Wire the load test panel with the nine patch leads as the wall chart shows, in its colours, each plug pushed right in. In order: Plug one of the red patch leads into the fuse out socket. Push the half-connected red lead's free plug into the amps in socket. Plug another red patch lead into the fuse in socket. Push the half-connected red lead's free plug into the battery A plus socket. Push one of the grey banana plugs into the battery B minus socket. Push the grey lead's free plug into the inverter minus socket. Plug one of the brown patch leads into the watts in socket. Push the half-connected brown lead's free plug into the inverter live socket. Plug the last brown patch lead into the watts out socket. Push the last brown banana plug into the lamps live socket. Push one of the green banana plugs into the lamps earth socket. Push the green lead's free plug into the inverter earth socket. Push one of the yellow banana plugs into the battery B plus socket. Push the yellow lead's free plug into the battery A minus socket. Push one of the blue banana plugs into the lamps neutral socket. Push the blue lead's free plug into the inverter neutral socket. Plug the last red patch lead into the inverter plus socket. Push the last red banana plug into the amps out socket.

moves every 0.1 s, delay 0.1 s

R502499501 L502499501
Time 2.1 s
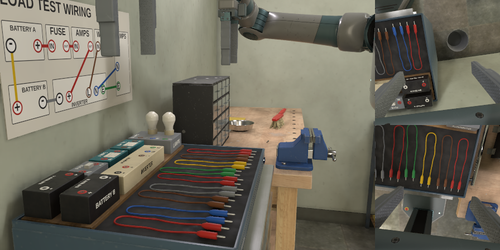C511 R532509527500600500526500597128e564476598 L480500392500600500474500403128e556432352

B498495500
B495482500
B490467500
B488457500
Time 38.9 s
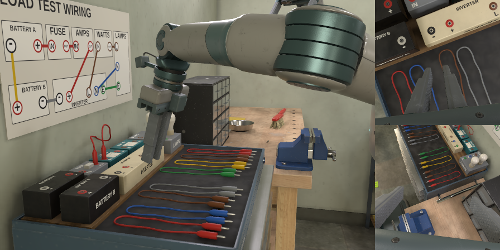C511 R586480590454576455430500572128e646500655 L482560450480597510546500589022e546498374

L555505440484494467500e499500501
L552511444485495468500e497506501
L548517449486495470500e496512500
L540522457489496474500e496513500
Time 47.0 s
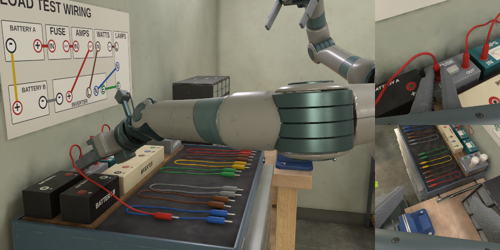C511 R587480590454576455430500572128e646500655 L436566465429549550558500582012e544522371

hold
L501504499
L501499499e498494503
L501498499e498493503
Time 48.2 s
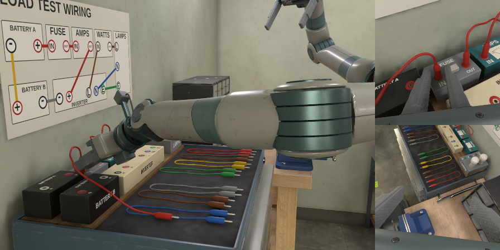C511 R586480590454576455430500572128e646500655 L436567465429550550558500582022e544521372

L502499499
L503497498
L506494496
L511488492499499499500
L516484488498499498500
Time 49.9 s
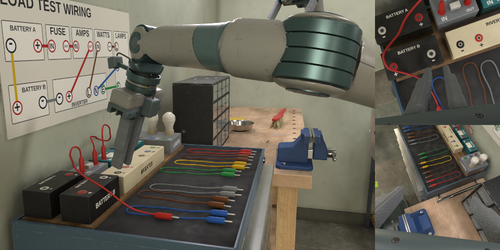C511 R586480590454577455430500572128e646500655 L466560442475596512543500590022e545500376

L535509477486493469500
L534512478487493469500
L532517480488494470500e478506537
L530519482489494471500
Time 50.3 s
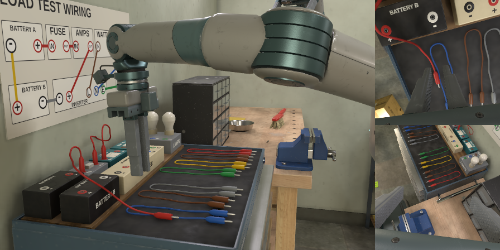C511 R586480590454577455430500572128e646500655 L478563435510599496536500593022e539498386

L525519485491495475500
L521517487493496480500
L516513491495497487500
L512509493497498492500
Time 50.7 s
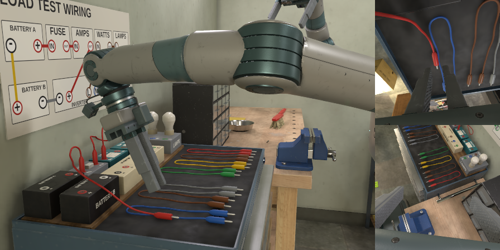C511 R586480590454577455430500572128e646500655 L486569429540591487530500595022e533503395

L507505496498499496500
hold
hold
hold
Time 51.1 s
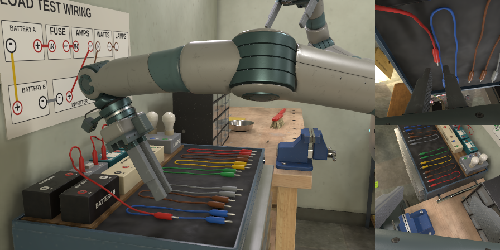C511 R586480590454576455430500572128e646500655 L489572428547587486528501596022e532505396

L501504499
L501508499
L501515499
L501520499
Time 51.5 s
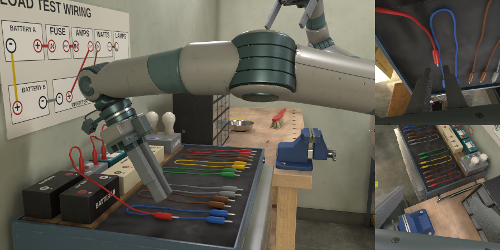C511 R586480590454576455430500572128e646500655 L489573428547587485528501596022e532505397

L501521499
L501517499
L501512499
L501508500
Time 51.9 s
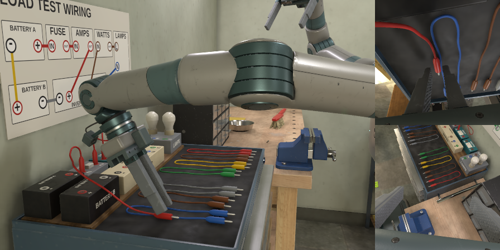C511 R586480590454577455430500572128e646500655 L489580428548587485528501596022e531509396

L501504500
hold
hold
L501499499500500500479
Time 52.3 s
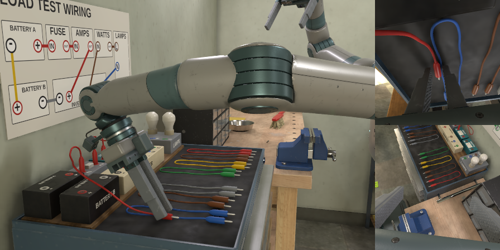C511 R586480590454576455430500572128e646500655 L489582428547587485528501596022e531510396

hold
hold
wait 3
L501496500
L501491500
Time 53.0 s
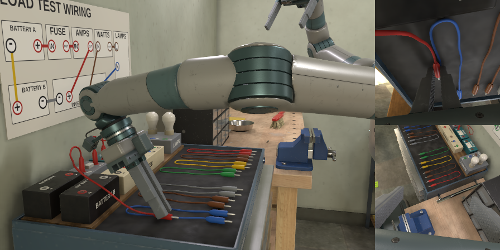C511 R586480590454576455430500572128e646500655 L489582428547587485528501596012e531510396

L499484500501501503500
L496478501502501506500
L492471503504502512500
L488467505505502516500
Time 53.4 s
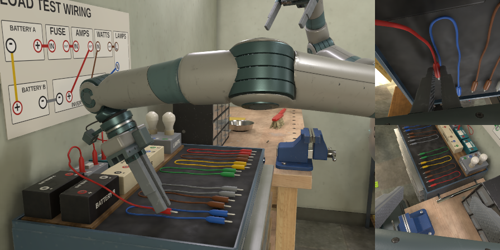C511 R586480590454577455430500572128e646500655 L488578428545588486529501596012e532508395

L483465506508503522500
L479466508509503526500
L475468509511503529500e524483466
L472469511511504530500e525486467
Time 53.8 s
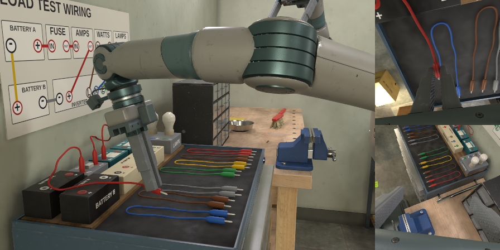C511 R586480590454576455430500572128e646500655 L483567430523597492532501595012e538500387

L469473512512504531500
L467478514512504531500
L463485516513504531500
L461489517513504531500
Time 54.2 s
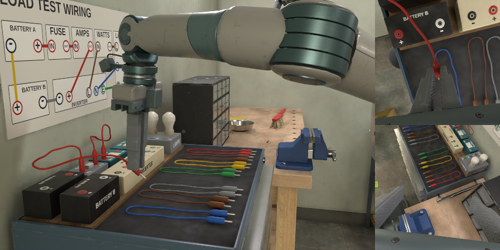C511 R586480590454576455430500572128e646500655 L472558434487599504536501593012e546497376

L458493518514504531500
L458495518514504531500
L458496519514504530500e508523483
L458495519514504530500e506524486
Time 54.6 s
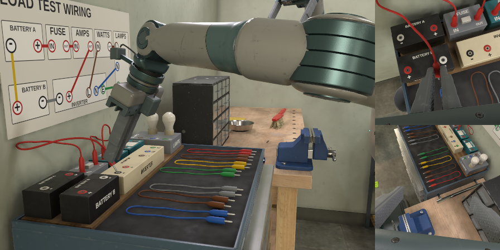C511 R586480590454576455430500572128e646500655 L458555440454587519540500592012e550503368

L459496519514504528500e502522492
L461498518512503525500
L466502516510503520500
L471505514508502515500
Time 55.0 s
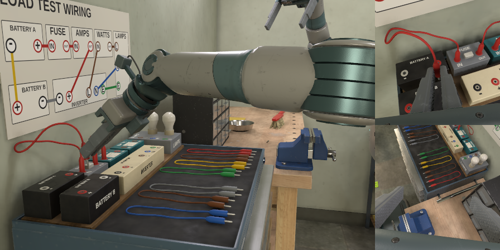C511 R586480590454577455430500572128e646500655 L444554446430563534543500590012e552510364

L478508511505501509500
L484509507
L491507504501500502500
L495506502
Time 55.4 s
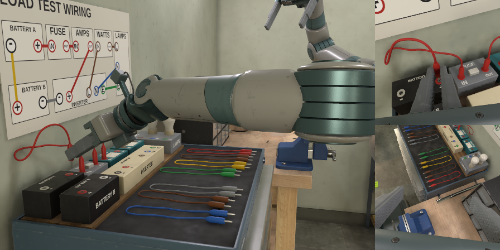C511 R586480590454577455430500572128e645500655 L435556451423551539545500589012e549515366

L499503501
hold
hold
L501501500
L501503500
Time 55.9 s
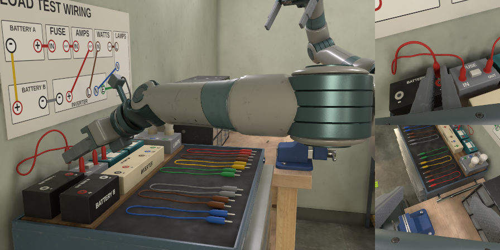C511 R586480590454577455430500572128e646500655 L433558451423550539545500589012e548517367

L500506500
L500509500
L501512500
L501513500
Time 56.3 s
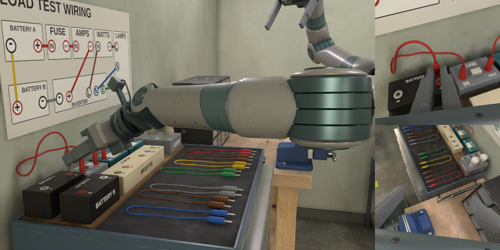C511 R586480590454576455430500572128e646500655 L433560451423551539545500589012e548517367

L501514500
L501516500
L501515500e497504503
L501515500
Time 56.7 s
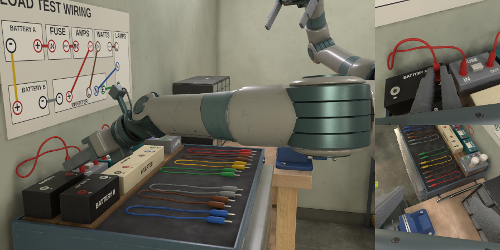C511 R587480590454576455430500572128e646500655 L433563451422550539545500589012e547520367

hold
L501509500
L501504500
L501500500
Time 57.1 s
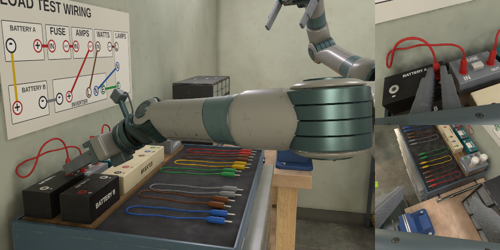C511 R587480590454576455430500572128e646500656 L433564451422548539545500589012e547521367

L501498500
hold
hold
hold
